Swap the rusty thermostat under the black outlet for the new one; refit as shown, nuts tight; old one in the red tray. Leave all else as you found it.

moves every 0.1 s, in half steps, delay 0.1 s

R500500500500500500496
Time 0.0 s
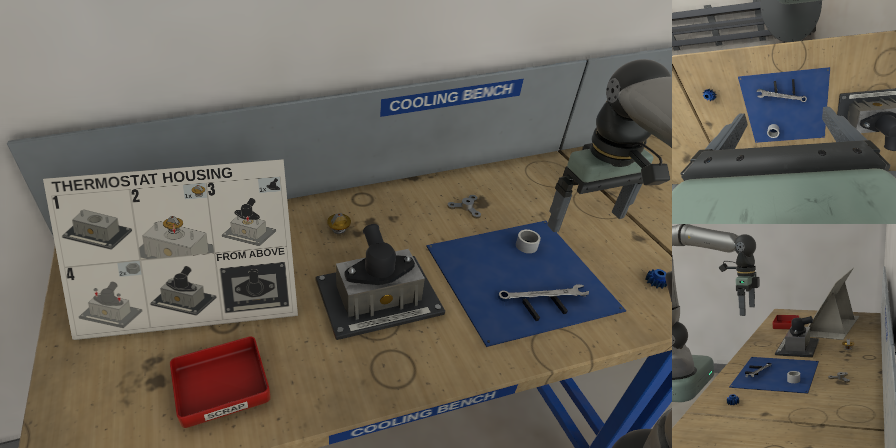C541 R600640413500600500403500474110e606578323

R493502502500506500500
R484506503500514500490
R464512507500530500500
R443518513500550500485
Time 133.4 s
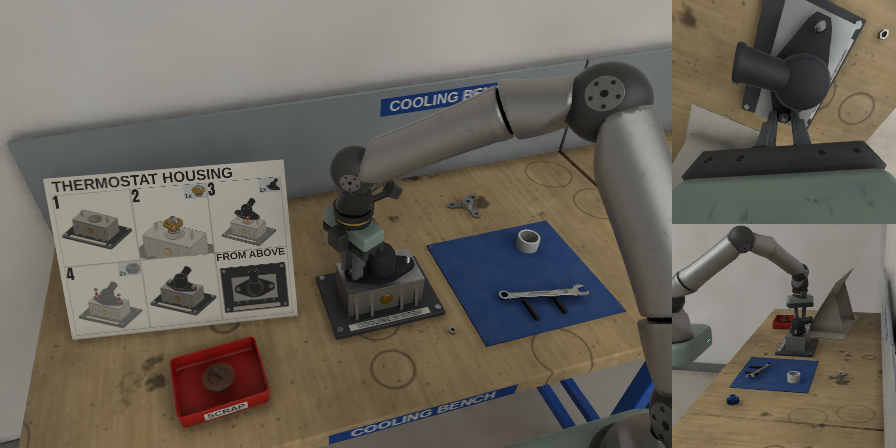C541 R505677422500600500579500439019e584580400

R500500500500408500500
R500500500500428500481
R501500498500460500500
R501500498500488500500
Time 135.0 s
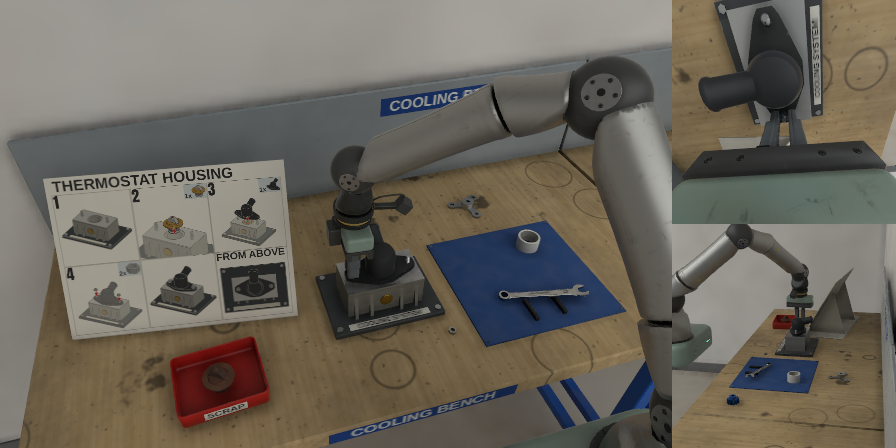C541 R505677422499600500509500400012e579574394

R500502500500612500500
R500502500500612500500e477486474
R500502500500612500500
R500502500498612499500
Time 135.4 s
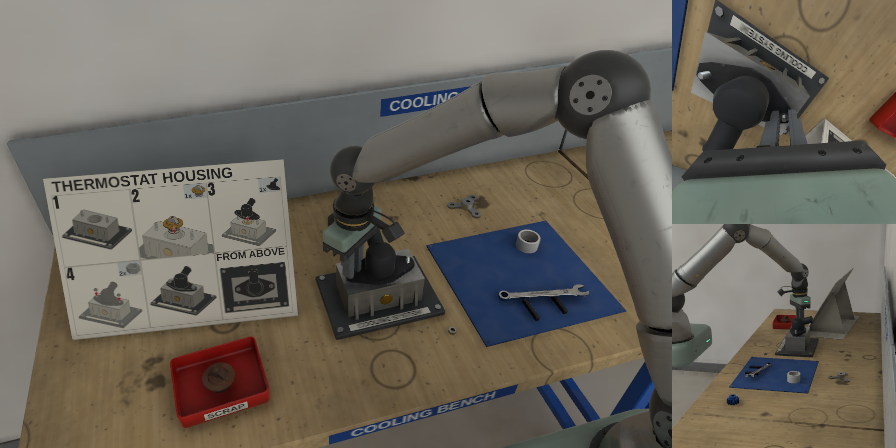C541 R505677422500600501422500437012e572569386

R500502500498612499500
R500502500500612500500
R500502500500612500500
R500502500500612500500e478494478
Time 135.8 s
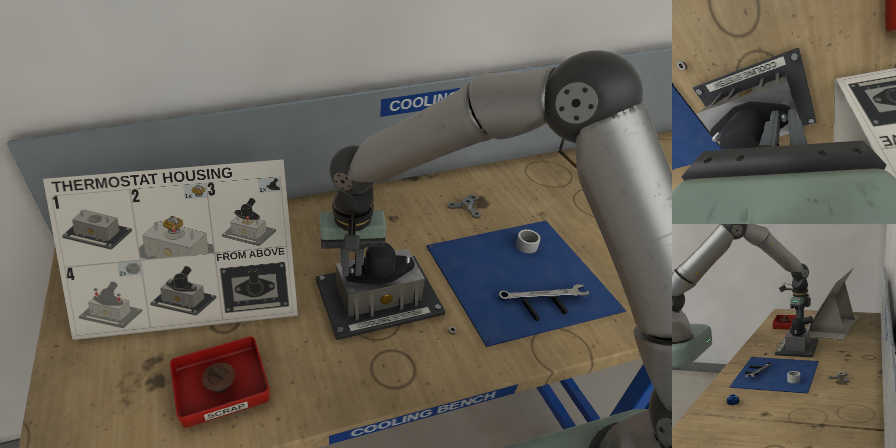C541 R505678422500600500402500518012e566567380

R500502500500612500500
R500500500500610500500
R500500500500594500500
R500500500500572500500
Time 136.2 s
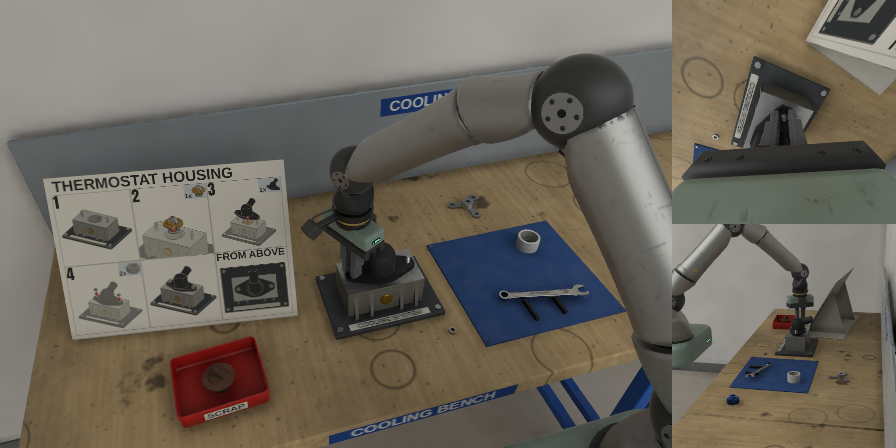C541 R505678422500600500447500585012e561565375

R500500500501540498500
hold
hold
R500500500499502502510
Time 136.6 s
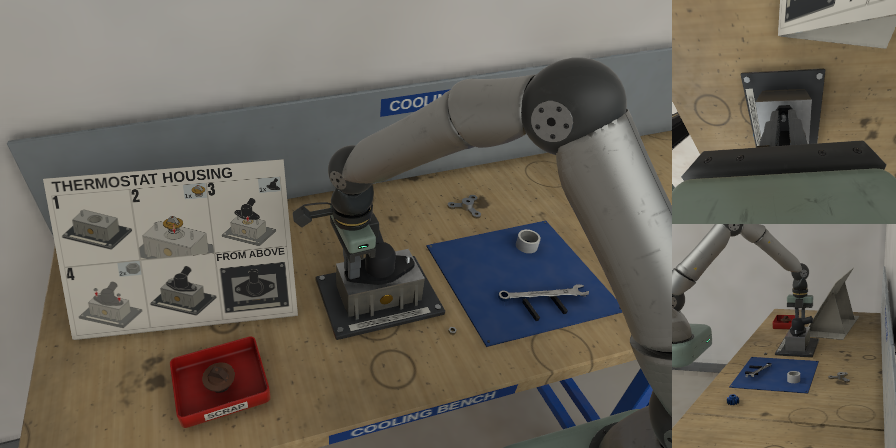C541 R505678422501600500470500595012e560565373

R500500500499502502508
hold
hold
hold
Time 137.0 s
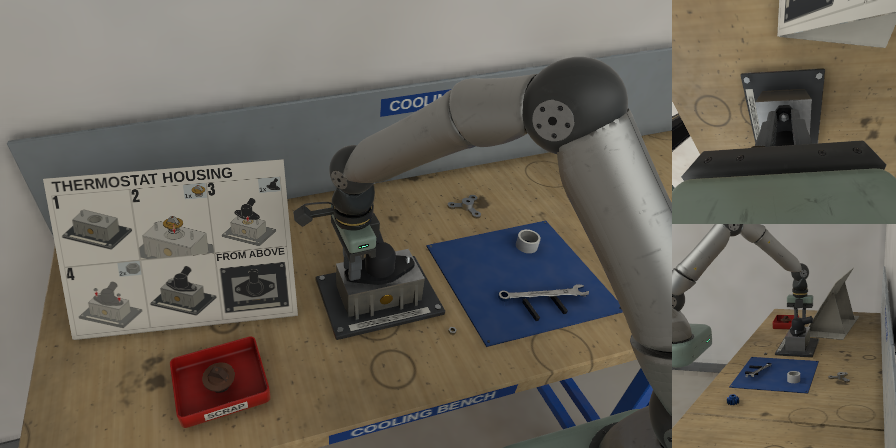C541 R505678422500600500470500596020e560565373

hold
R500490500
R501478498
R503476491500494500500
R506480481500488500500
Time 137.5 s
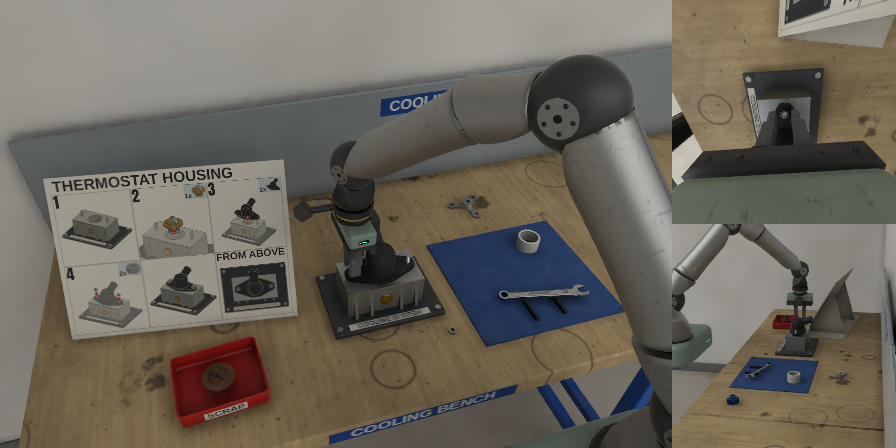C541 R505674421500600500469500595020e561563372

R511486461501478498500
R516492444500468500500
R526500439500458500500
R539504445500452500500
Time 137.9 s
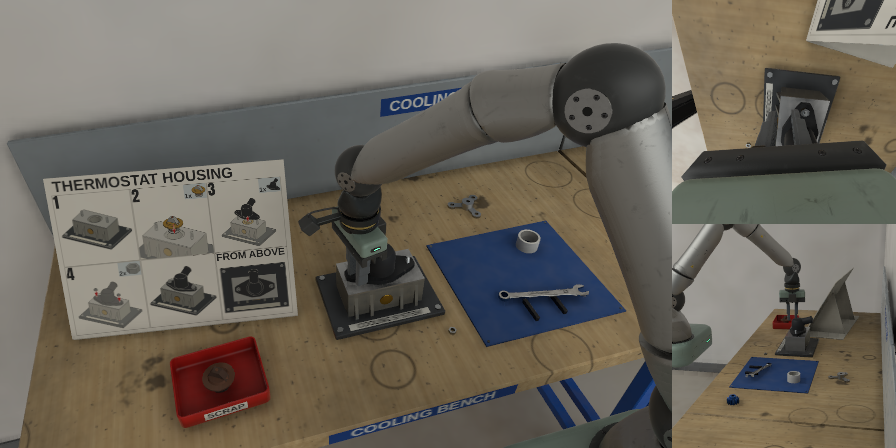C541 R509672410500600500447500585020e566558366

R551512460500444500500e540480492
R564520479500436500500
R578528492499426497500
R590532496499418497500
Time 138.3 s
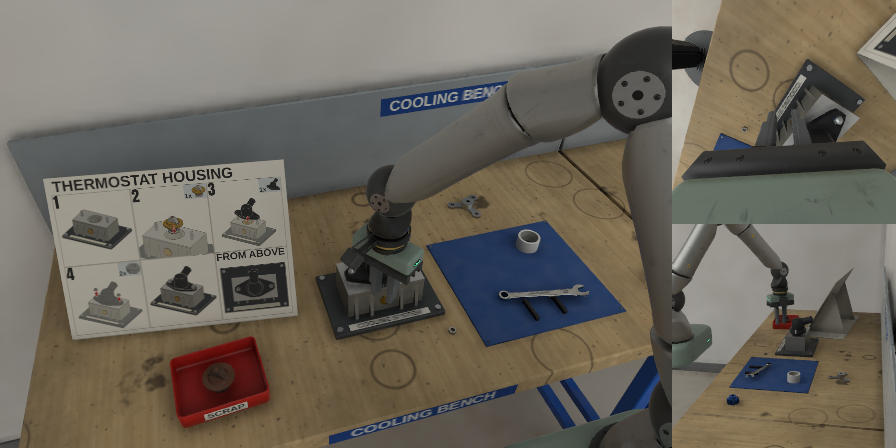C541 R523676404501600501413500550020e575554366

R597534498500412500500
R597536500500412500500
R587532499500420500500
R574528499500430500500
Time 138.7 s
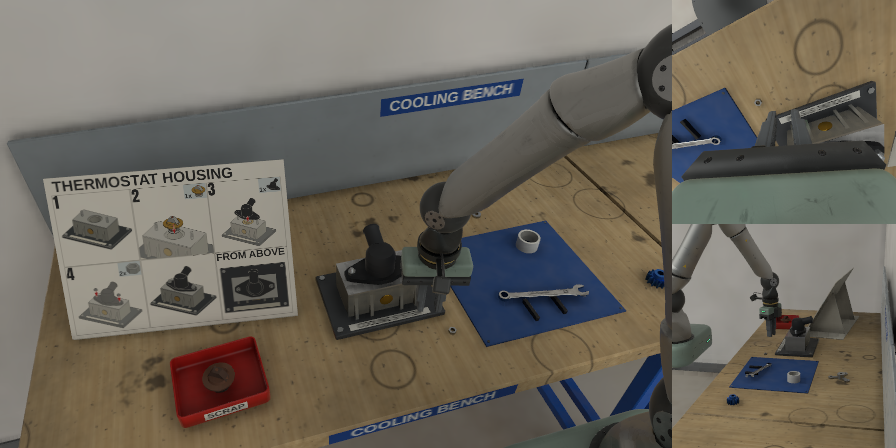C541 R541683404500600501400500494020e584553368

R553520499501450498500
R532512500501470498500
R515506501
R506502500498498499500
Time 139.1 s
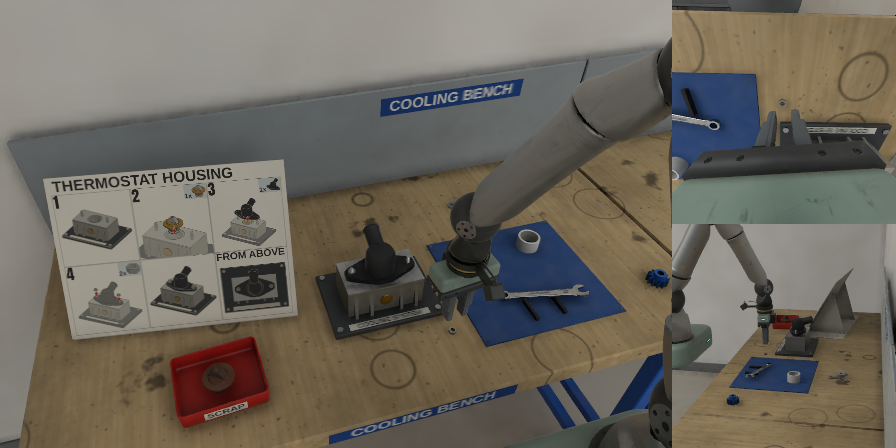C541 R552687404500600501407500462020e590553370

hold
R500500500500500500500
R500500500
R500502500
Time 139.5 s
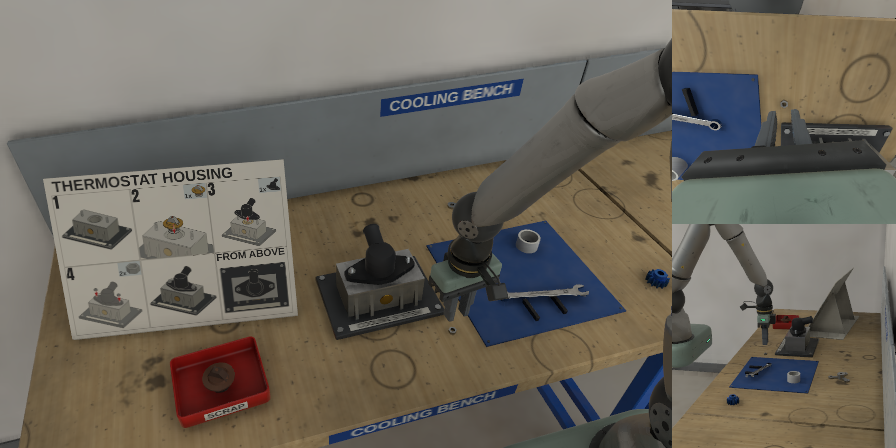C541 R552687404500600500408500462020e590553371

R500512500
R500524500
R498540499e485520533
R501550498e479526537
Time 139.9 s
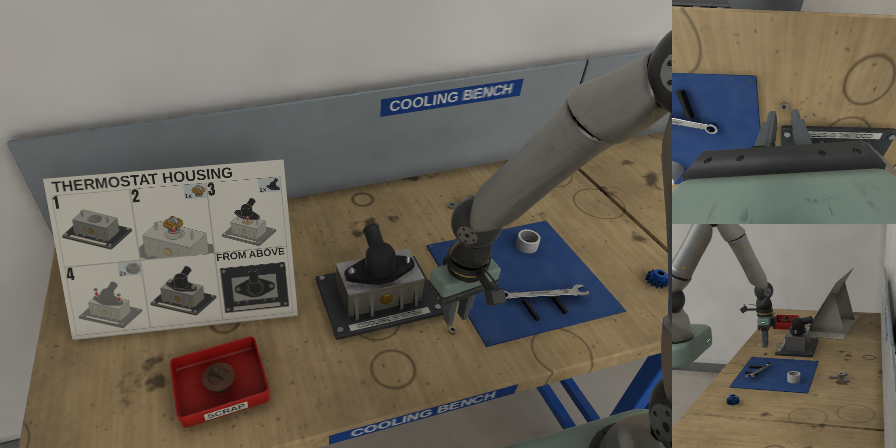C541 R552692404500600500408500462020e588556375

R500542500
R500526500
R500512500
hold
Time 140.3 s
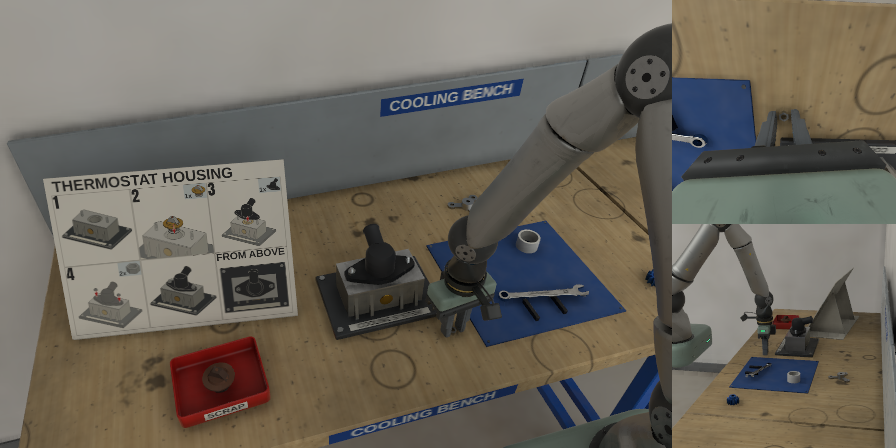C541 R552699404500600500408500462020e585559379

R500500500
R500500500500500500480
hold
hold
hold
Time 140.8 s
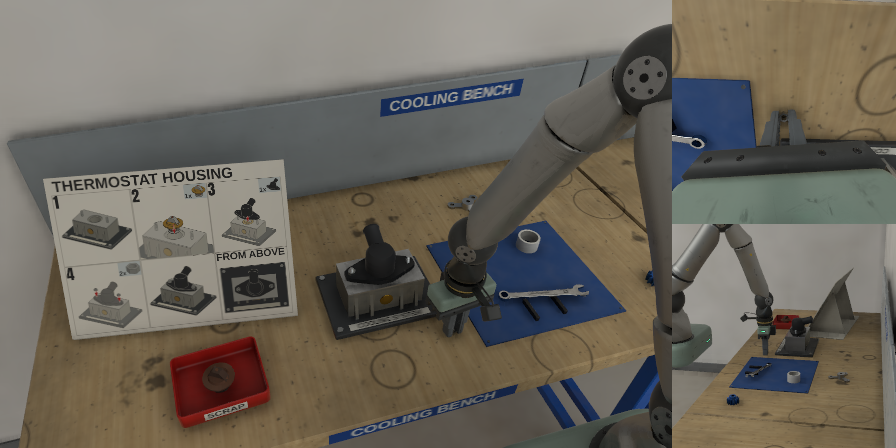C541 R552699404500600500408500462012e585559379

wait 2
R500492500500490500500
R500480500500474500500
R500462500500452500500
R499446502500432500500
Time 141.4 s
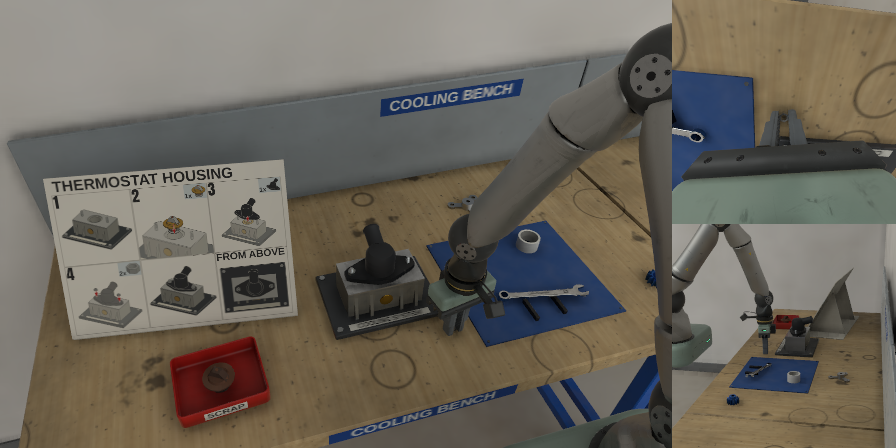C541 R552697404500600500412500453012e587558378

R496440505500416500500
R490442511500406500500
R480450523500400500500
R470460532500400500500e538514525
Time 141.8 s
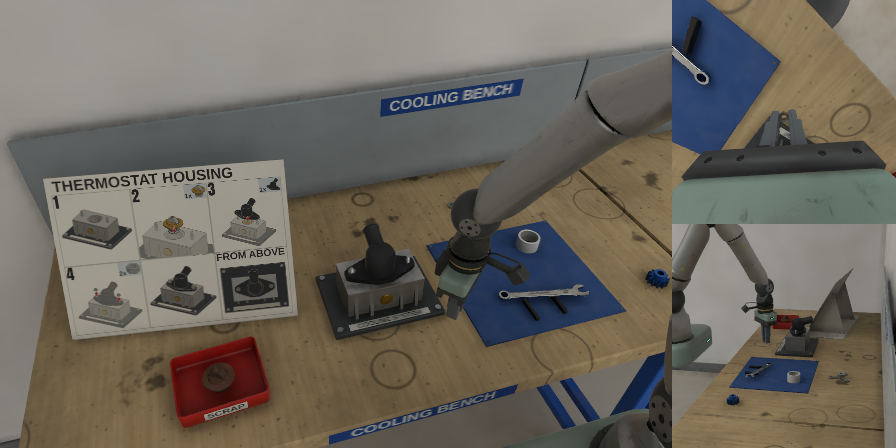C541 R550683405499600501464500407012e600554374

R467468537500400500500
R466470539500400500500
R466472539500400500500
R466472539500400500500
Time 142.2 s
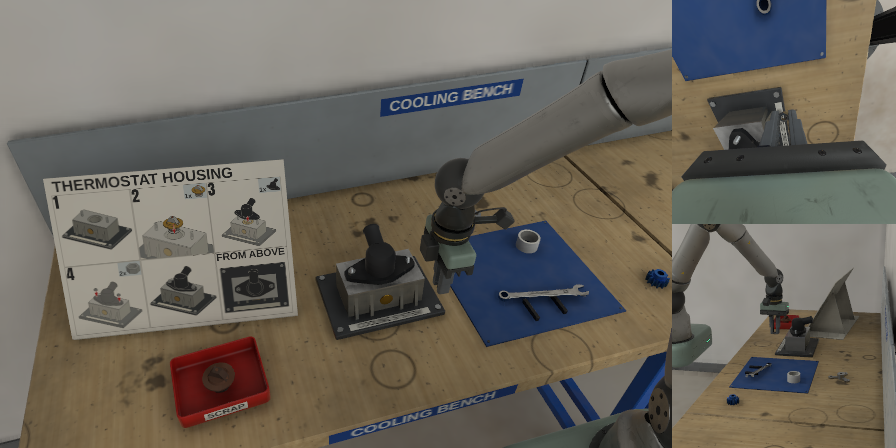C541 R543675414499600500539500408012e606560383

R467474537500406500500
R469478536502410501500e515540545
R472492539502412501500e513548551
R473504544500414500500
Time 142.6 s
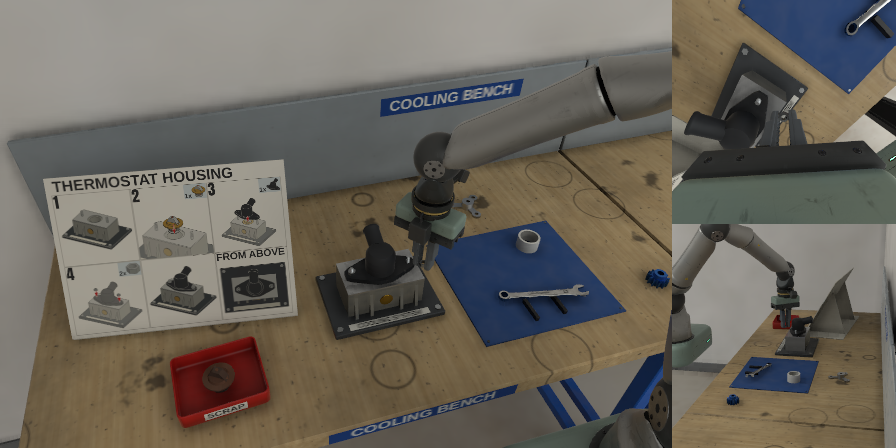C541 R536670422500600500590500456012e610569393

R478512535500432500500
R486510525500456500500
R494506513502478501500
hold
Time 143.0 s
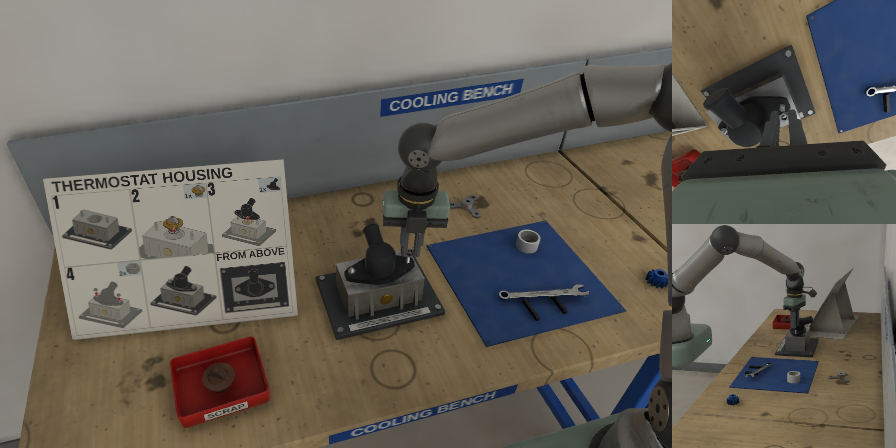C541 R532672429500600499600500499012e609577400

hold
R500500500500500500500
hold
R500504500
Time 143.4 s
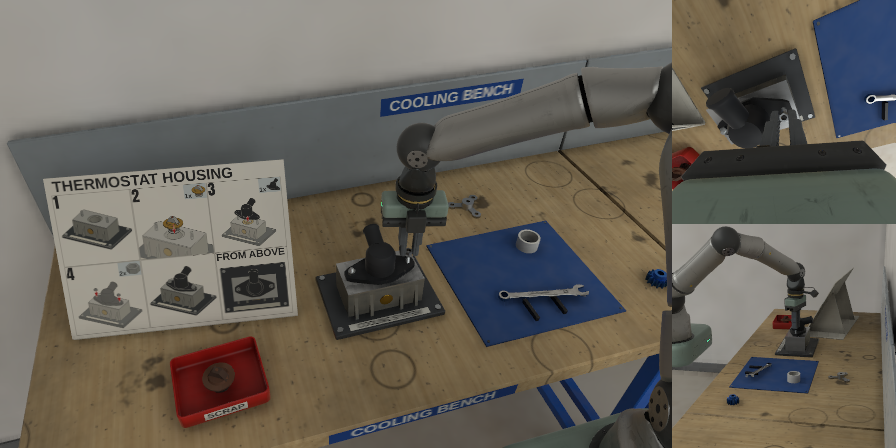C541 R532672429500600500600500501012e609577400

R501510498
R500514500
R500516500
R500514500
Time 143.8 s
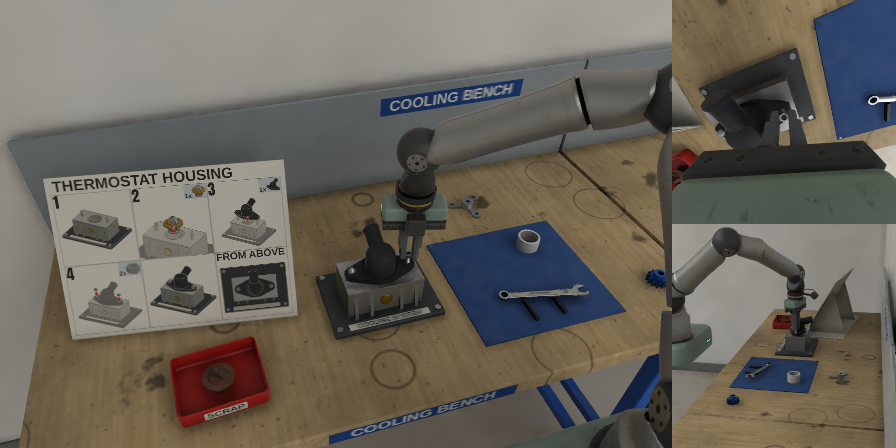C541 R532675429500600500600500501012e609578401

R500512500
hold
R500502500
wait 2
R500500500500530500500
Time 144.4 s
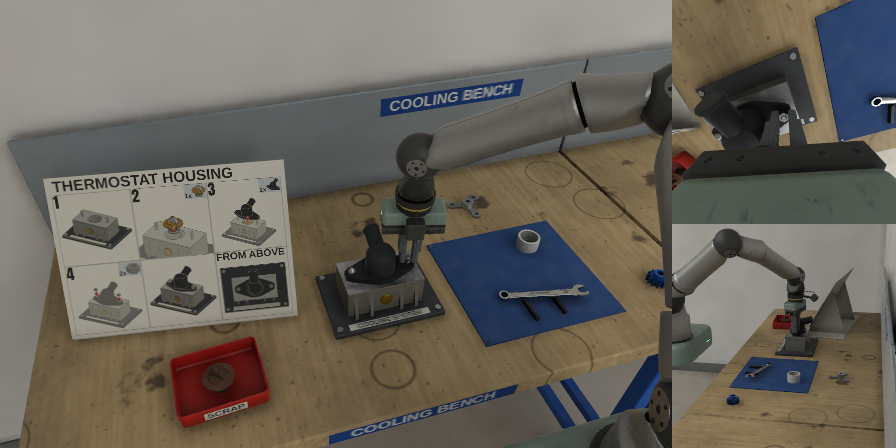C541 R532677429500600500600500501012e608578401

R500500500500562500500
R500500500500588500500e481478481
R500500500500606500500
R500500500500614500500
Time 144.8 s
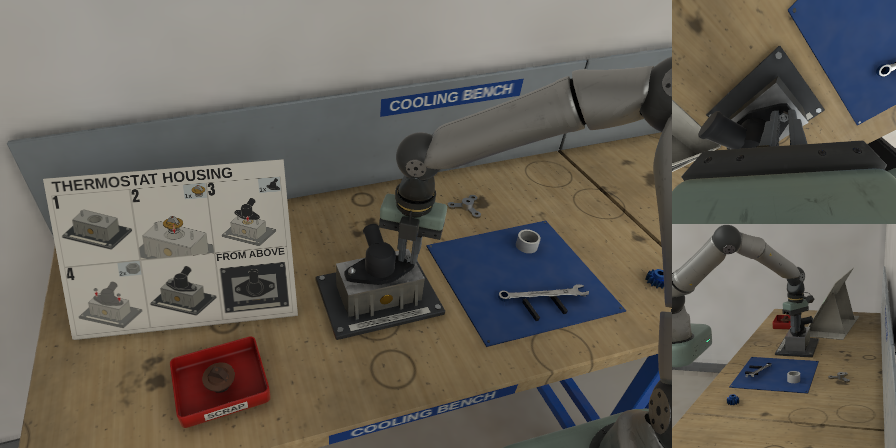C541 R532677429500600500587500450012e604573397

R500500500500616500500
R500500500500616500500
R500500500500616500500e468476475
R500500500500616500500
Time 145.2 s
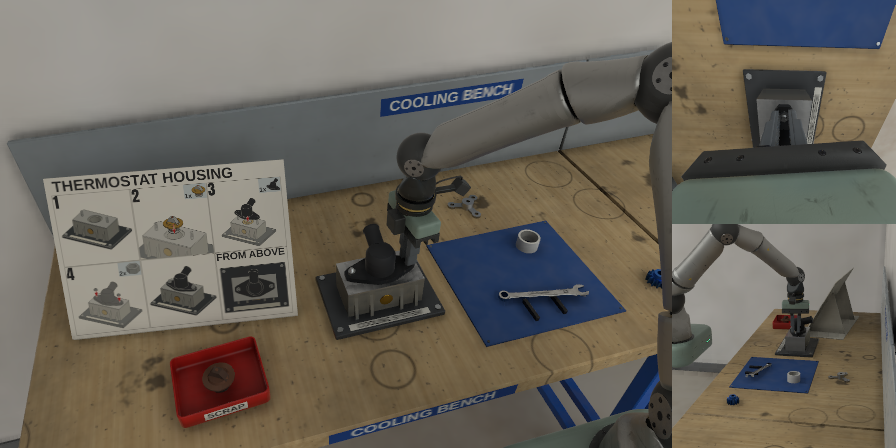C541 R532677429499600500516500401012e597567391

R500500500500616500500
R500500500500616500500
R500500500500616500500
R500500500500616500500e471490480
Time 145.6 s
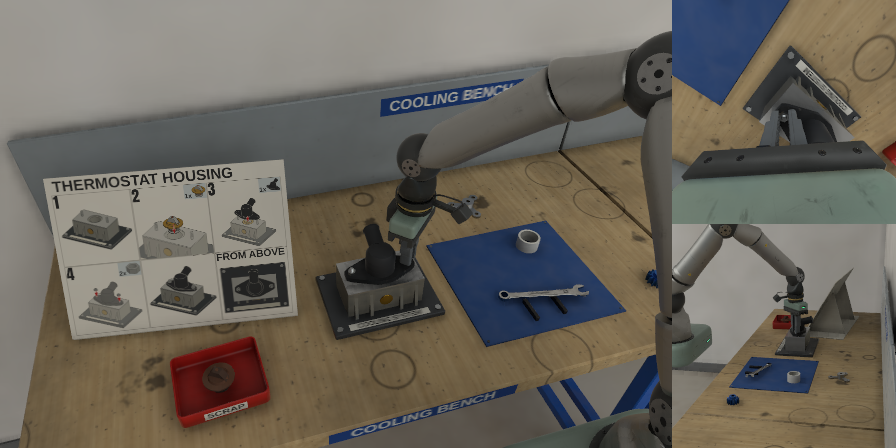C541 R532677429499600501433500426012e589563385

R500500500500616500500
R500500500500616500500
R500500500500616500500
R500500500500614500500
